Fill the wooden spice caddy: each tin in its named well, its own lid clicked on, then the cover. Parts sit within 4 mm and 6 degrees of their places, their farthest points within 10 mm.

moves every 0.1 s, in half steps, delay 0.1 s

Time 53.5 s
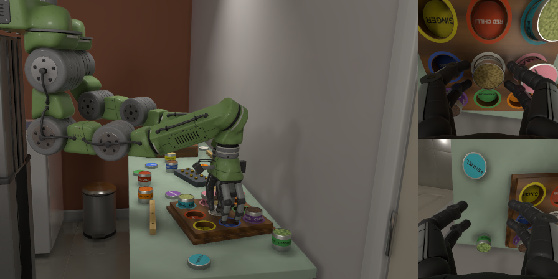C511 R513596487500600500463500593065t519459646i518540647m482541646r482460647e439554498 L512612541500600500463499593057t519537646i518463646m482464646r482537646e441545572

R495498509 L495448509
R481498544500502500500 L485448544500496500500
R463500585 L471464579499492502500
R453504609500504500500 L463482604499488502500e461530554
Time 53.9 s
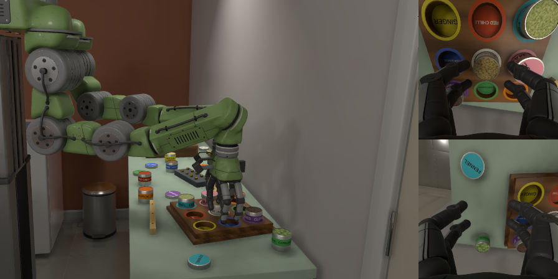C511 R511596493500600500464500593065t519459646i518540647m482540646r482460647e435555501 L510603546500600500461500592057t519537646i518463646m482463646r482537646e437544577

R451504612 L463494610500488500500
R455508609500504500500 L463504608502488501500
R458508606502504501500 L465504604502488501500
R456510605502504501500 L464506606501488503500
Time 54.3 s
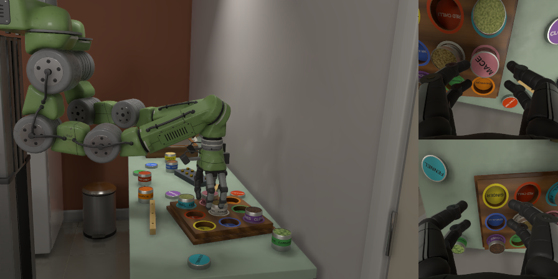C511 R501598516501600499466501594065t519459646i518540647m482540646r482460647e427559507 L503602568500600500454500589057t519537646i518463646m482463646r482537646e428550588

R455508607502504501500 L464504606499490502500
R455508607502504501500 L464504606500490500500
R455508607502504501500 L464504606502488501500
R455508607502504501500 L464504606502488501500
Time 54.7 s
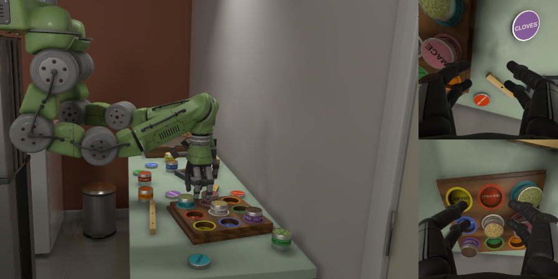C511 R493600538500600500469500595065t519459646i518540647m482540646r482460647e424562513 L496603589500600500447501585057t519537646i518463646m482463646r482537646e419554597

R455508607502504501500 L464502606502488501500
R455508607502504501500 L464504606502490501500
R456508605502504501500 L465504604501490503500
R456514605502504501500e502508524 L465504604500488500500e483514532
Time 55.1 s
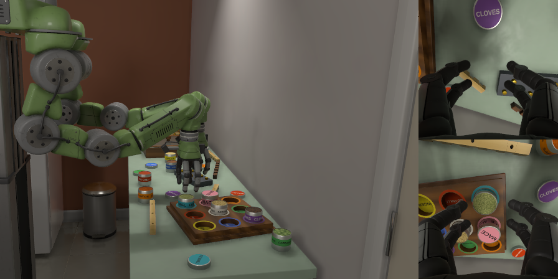C511 R484602560500600500472500596065t519459646i518540647m482540646r482460647e423565520 L489604611500600500441500580057t519537646i518463646m482463646r482537646e413555604

R457520604502504501500e499490540 L465502604500488500500e485516531
R458530600502504501500e500500542 L463502602502490501500e494508519
R462536595503504499500e502504524 L465500602502490501500e492504531
R469536574 L465504602502488501500
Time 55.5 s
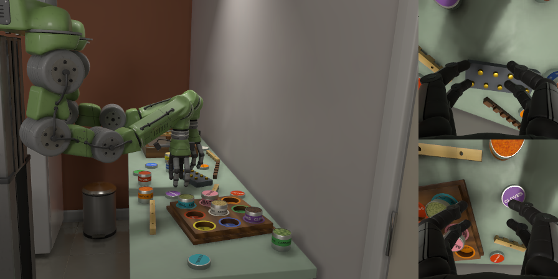C511 R475607582500600500475500597065t519459646i518540647m482540646r482460647e423565529 L482605633500600499434500575057t519537646i518463646m482463646r482537646e410558611

R478524552502502501500 L465502602502488501500
R489514526 L465502602502488501500
L465502602502490501500
L465502602502490501500
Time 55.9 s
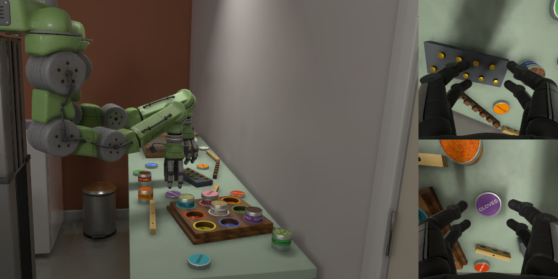C511 R471612592500600500476500597065t519459646i518540647m482540646r482460647e423565533 L475606655500600499428500570057t519537646i518463646m482463646r482537646e409558619

R499498496 L464502600502488501500
L464502600503488499500
L465500602503488499500
L465502602502488501500
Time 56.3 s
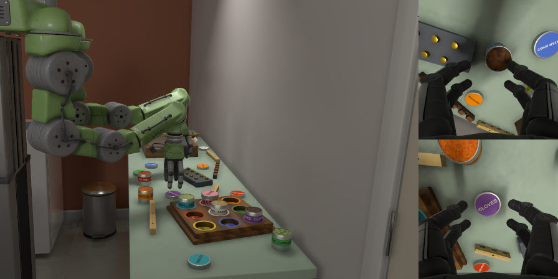C511 R471612591500600500476500597065t519459646i518540647m482540646r482460647e423566532 L468607677500600499423500564057t519537646i518463646m482463646r482537646e410557629

L465502602502490501500
L466502600503490499500
L467500599503490499500
L474502578503490499500
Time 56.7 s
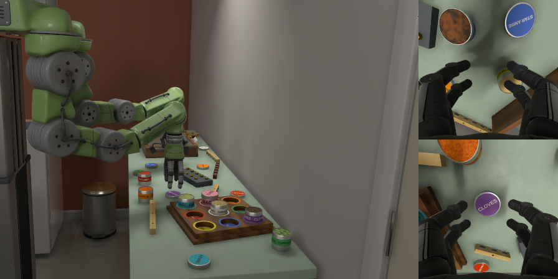C511 R471612591500600500476500597065t519459646i518540647m482540646r482460647e423566532 L461608698500600499418500557057t519537646i518463646m482463646r482537646e412554642

L482504553
L490502524502496501500
L496498507502498501500
hold
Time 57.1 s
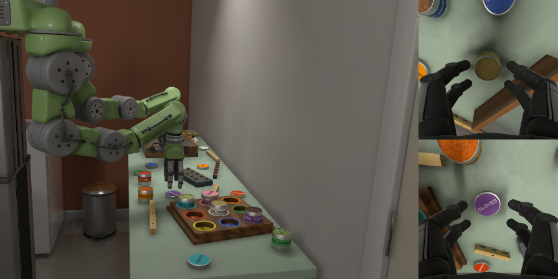C511 R471612591500600500476500597065t519459646i518540647m482540646r482460647e423566532 L457609709499600499416500554057t519537646i518463646m482463646r482537646e412552647

hold
hold
hold
L499498496
R499498496 L501498492
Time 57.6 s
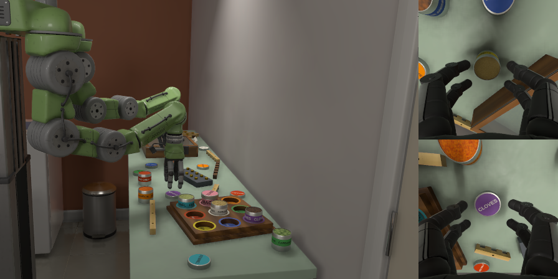C511 R471612591500600500476500597065t519459646i518540647m482540646r482460647e423566532 L457609709499600500416500554057t519537646i518463646m482463646r482537646e412552646

hold
hold
L499498497
hold
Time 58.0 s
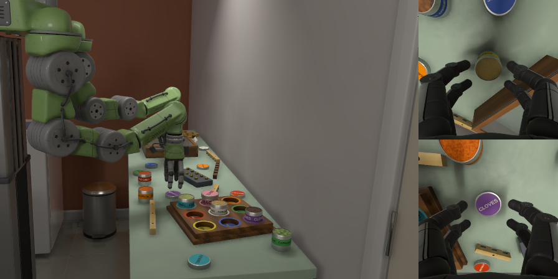C511 R471612591500600500476500597065t519459646i518540647m482540646r482460647e423566532 L458609708500600500416500554057t519537646i518463646m482463646r482537646e412553646

R498514499t500505500i500495500m500495500r500505500
R499542497
R497558497498500499500t500505500i500495500m500495500r500505500
R499552496t500505500i500495500m500495500r500505500
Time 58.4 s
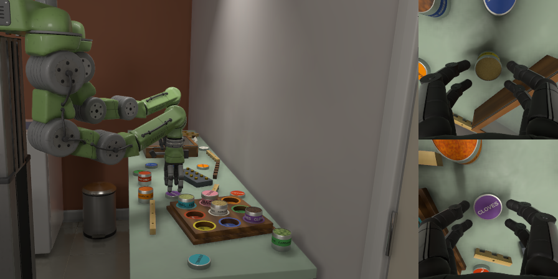C511 R471619591500600500476500597056t519464646i518536647m482536646r482464647e423569532 L458609708500600500416500554057t519537646i518463646m482463646r482537646e412553646

R499534497501500498500t500505500i500495500m500495500r500505500
R499516497t500505500i500495500m500495500r500505500
Rt500505500i500495500m500495500r500505500
Rt500499500i500495500m500500501r500505500
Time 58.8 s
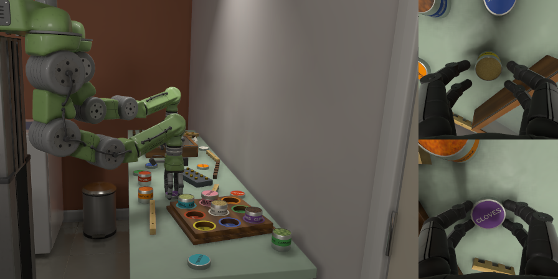C511 R471623591501600500476500597047t519469647i518532647m482532647r482468647e422571532 L458609708500600500416500554057t519537646i518463646m482463646r482537646e412553646

Rt500501500i500497500m500497500r500503500
Rt500505499i500492498m500492498r500508498
Rt500510498i500487497m500487497r500513497
Rt500510498i500486497m500486497r500514497
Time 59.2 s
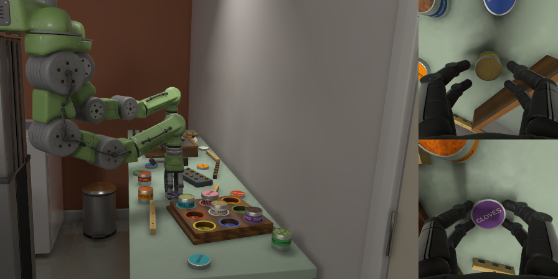C511 R471623591501600500476500597044t519470646i518531646m482530646r482470646e422571532 L458609708499600500416500554057t519537646i518463646m482463646r482537646e412553646

R497502497
R497500497r500513497
R497498495
R497492495
R499478497
R498458499
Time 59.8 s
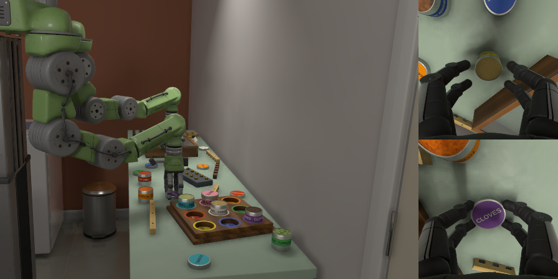C511 R471622591500600500476500597043t519471646i518530646m482530646r482470646e422570532 L458609708499600500416500554057t519537646i518463646m482463646r482537646e412553646

R498438499e506482508
R511432485e513478506
R541442461500498500500 Le501506503
R565458440500496500500
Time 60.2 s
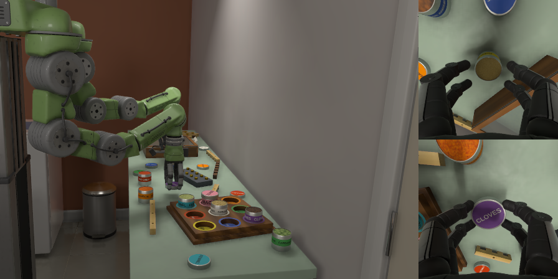C511 R473610589501600500476500597043t519471646i518530646m482530646r482470646e424566532 L458609708499600500416500554057t519537646i518463646m482463646r482537646e412553646

R573470428499496502500
R576474426500496500500
R576480426500496500500t499509498i500487497m500487497r500513497
R575488428498494499500
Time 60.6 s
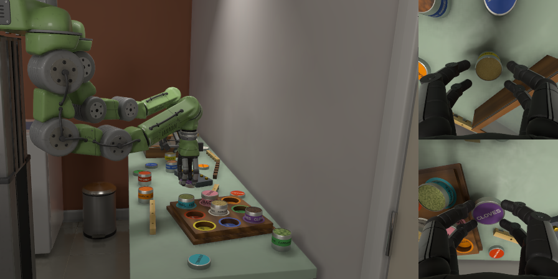C511 R489604575500600500473500596040t519472646i518528646m482527646r482472646e431562527 L458609708500600500416500554057t519537646i518463646m482463646r482537646e412553646

R575494428
R576498426500496500500
R576500426500496500500
R576500426501496498500
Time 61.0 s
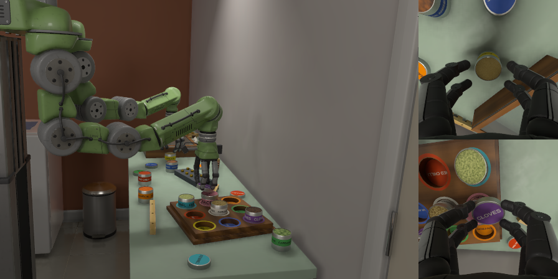C511 R505603561499600500469499595040t519472646i518528646m482527646r482473646e440559524 L458609708500600500416500554057t519537646i518463646m482463646r482537646e412553646

R576500424499496497500
R576498426499496497500
R575498428501496498500
R575498428501496498500
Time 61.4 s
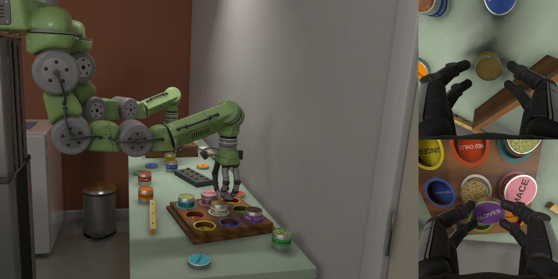C511 R521604546499600500467500594040t519472646i518528646m482527646r482473646e451555520 L458609708500600500416500554057t519537646i518463646m482463646r482537646e412553646

R576498424500494500500
R567498432
R551502448499498497500e544472483
R529504470499498497500
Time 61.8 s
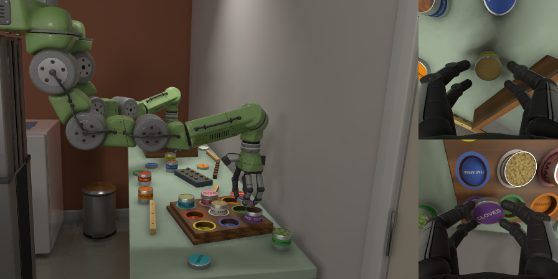C511 R536604532499600500464499593040t519472646i518528646m482527646r482473646e462549515 L458609708500600500416500554057t519537646i518463646m482463646r482537646e412553646

R511500487
hold
hold
R498500499501500498500
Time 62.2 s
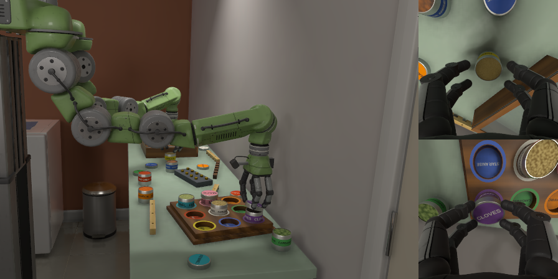C511 R539604529499600500463500593040t519472646i518528646m482527646r482473646e463548515 L458609708500600500416500554057t519537646i518463646m482463646r482537646e412553646

hold
R499498497
R499500497 L499504497t500495500i500505500m500505500r500495500
R500500500 L497520497501500498500
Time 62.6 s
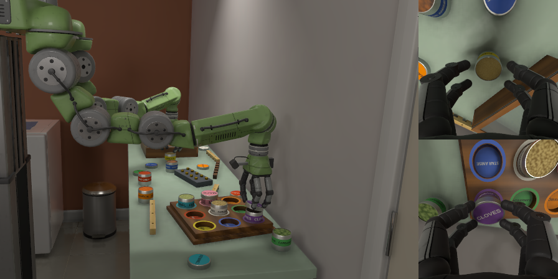C511 R539604529500600500463500593040t519472646i518528646m482527646r482473646e463549515 L458609708500600500416500554057t519537646i518463646m482464646r482537646e412553646

R502504501 L497530497t500495500i500505500m500505500r500495500
R500512500 L497530497t500495500i500505500m500505500r500495500
R498516499 L499518497t500495500i500505500m500505500r500495500
R496514499 Lt500495500i500505500m500505500r500495500
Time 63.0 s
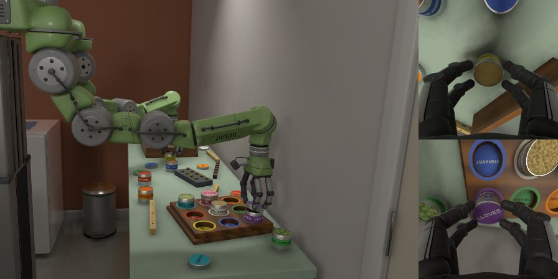C511 R539606530500600500463500593040t519472646i518528646m482527646r482473646e463549515 L458615708500600500416500554044t519530646i518470647m482470647r482531646e412556646

R497510497 Lt500496500i500505500m500505500r500495500
Lt500501500i500500501m500501500r500496500
L499498497t500498499i500504499m500504499
Lt500494498i500510497m500509497r500492498
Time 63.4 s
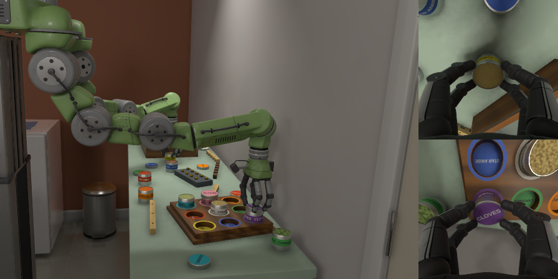C511 R539607530501600500463500593039t518472646i518528646m482528646r482472646e463550515 L457615708500600500416500554041t519528647i518471647m482472647r482528647e412556646

Lt500493498m500510497r500491497
Lm500509498
Lr500491498
R494500498
R491490497
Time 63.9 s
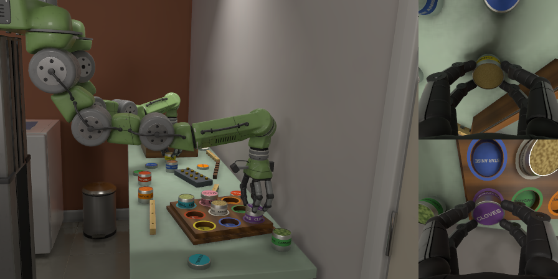C511 R539607530501600500463500593039t518472646i518528646m482527646r482472646e463550515 L458615708500600500416500554037t519527646i518473646m482474646r482527646e412556646

R491486495
R495490496
R495504496
R494514498
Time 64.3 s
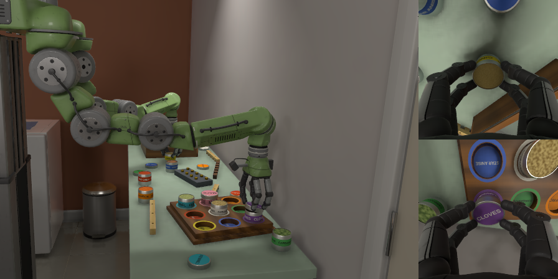C511 R539606530500600500463500593039t518472646i518528646m482528646r482473646e462550515 L458615708500600500416500554037t519527646i518473646m482474646r482527646e412556646

R495518496
R495518496
R495516496
hold
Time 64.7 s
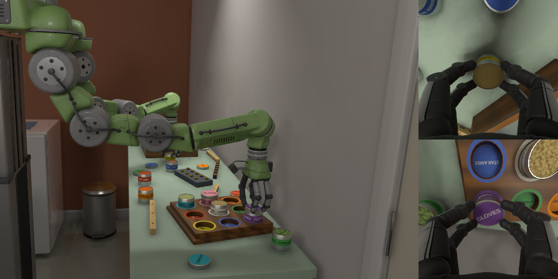C511 R539608530501600500463500593039t518472646i518527646m482528646r482472646e462551515 L457615708500600500416500554037t519527646i518473646m482474646r482527646e412556645

hold
hold
hold
R497508497t500504499i500491498m500489498r500512498 L501482498
R497506497t500497500i500500499m500498499r500503499 L499464497
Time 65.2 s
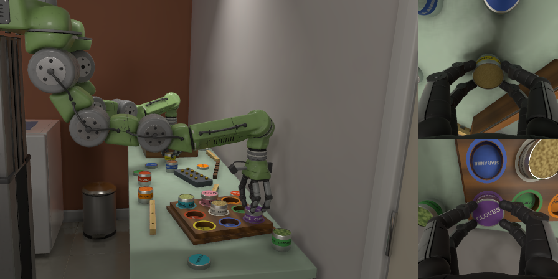C511 R538608530501600500463500593034t518476646i518525646m482527646r482472646e462551515 L457615708500600500416500554037t519527646i518473646m482474646r482527646e412556646

Rt500487501i500511501m500509501r500492501 L499440497
R497502497t500484501i500516501m500514501r500487500 L499430489
R497490497t500486501i500516501m500516501r500485501 L509438455500504500500t499493499i500509498m500510498r500490497
R501474492498500499500t500494500i500508500m500509500r500489500 L517458413500508500500t499492498i500511497m500511497r500488497
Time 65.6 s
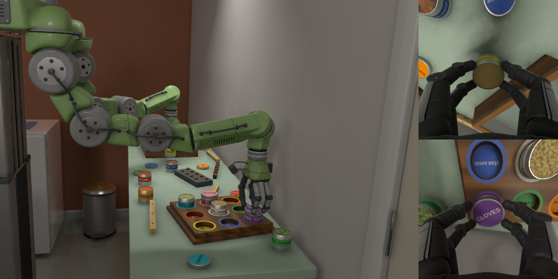C511 R538608530500600500463500593059t518462647i518537647m482537647r482464647e462551515 L458603707500600500416500554037t519527646i518473646m482474646r482527646e411551644

R513470460485500495500m500503500r500496500 L521476389500510500500t500491498i500512497m500513497r500487497
R525478432474500489500r500500499 L523486381499512502500
R519496445480500491500m500499500r500502500 L523494381497512501500
R508512477r500501500 L525496382497510501500e489512439
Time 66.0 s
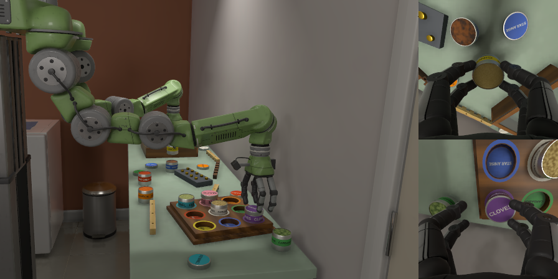C511 R542604521505599488463512592067t518458647i518542647m482542647r482458646e463549514 L463599685500600501420500560037t519526646i518473646m482474646r482526646e409553629

R499528496 L525498384497510501500
R498534499 L525498384497510501500
R494544498e500510500 L525496384498510499500e489506450
R495552496e499512502 L528498381498512499500e492512455
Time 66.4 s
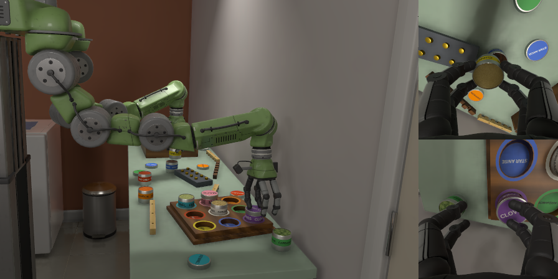C511 R543606520506599488463513592065t518459647i518539645m482539646r482458647e464550514 L467598661500600501424500566036t519526646i518473646m482474646r482526646e406555617

Rm500504501e497514503 L530498379497512501500e495514458
R498546493i500505503m500506502 L534500381497510501500e496510463
R499530491i500507504m500507503 L534498381499510502500e500508464
R497514490i500508504m500508503 L532498380499510502500e501504466
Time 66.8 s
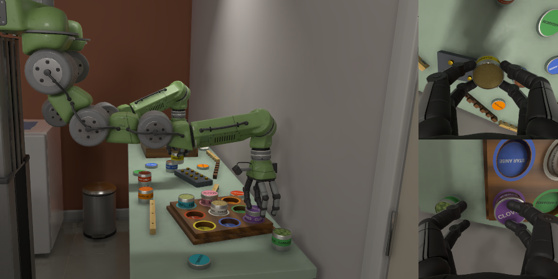C511 R543606521506599490463511592063t518459647i518537644m482537645r482458647e464549514 L472597638501600501430500571036t519526646i518473646m482474646r482526646e405557609

R496496492m500508503 L530498381497510501500e508502469
R490482492i500507502m500507502e492502504 L527496382497512501500e508494469
R465472467496500499500 L522494385498512499500
R437464436500500500500i500499500m500500499 L520492384498510499500
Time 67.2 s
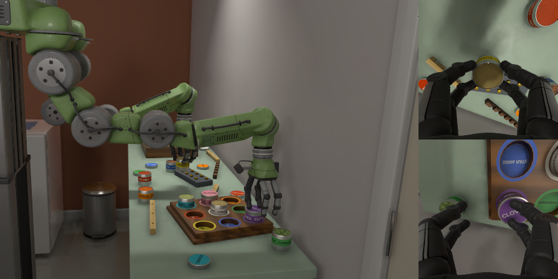C511 R542604519504599488463513592071t518459647i518545648m482545648r482458647e461550513 L479597614499600501436499577036t519526646i518473646m482474646r482526646e406556602

R421472416504500501500i500496499m500496499 L518494384498510499500
R421482410506500502500m500496499 L520492384498510499500
R421492410505500504500 L522494385498510499500
R423494410504500506500 L526496386498510499500
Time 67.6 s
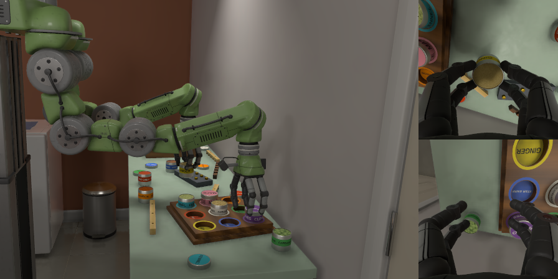C511 R527599502505599491463510592068t518459647i518542647m482542647r482458647e447554504 L484596590500600500441499581036t519526646i518473646m482474646r482526646e411553595

R422492412504502506500 L525498388498512499500
R420492412506502506500 L523498388498512499500
R420490412505500504500 L523496388499510497500
R420490412505500504500 L521496387499510497500
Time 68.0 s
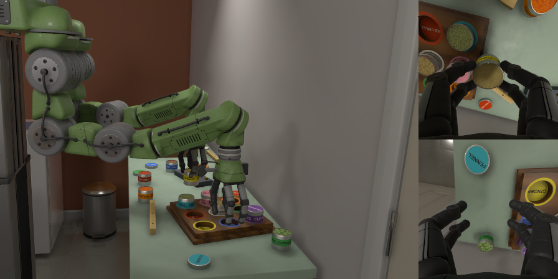C511 R512598483502600495463505593067t518459647i518542647m482542647r482458647e435555497 L489596566499600500448499585036t519526646i518473646m482474646r482526646e419550586

R420490412505500504500e454500474 L523498388499510497500
R423492415505500504500 L523500388498510499500
R437494430505500504500 L526498386498510499500
R455494451 L525496388498510499500
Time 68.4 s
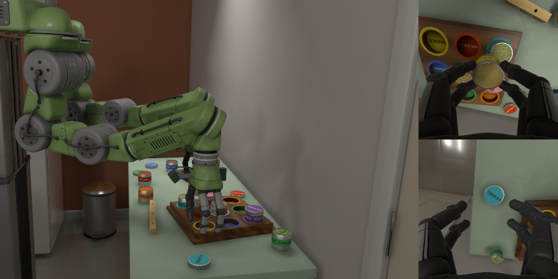C511 R496596465501600499463502593067t518459647i518542647m482542647r482458647e426555492 L494596542499600501454499589036t519526646i518473646m482474646r482526646e428546574

R476498477 L525498390499510497500
R490498492499500502500 L523500394499510497500
L518502415497510497500
L512506441
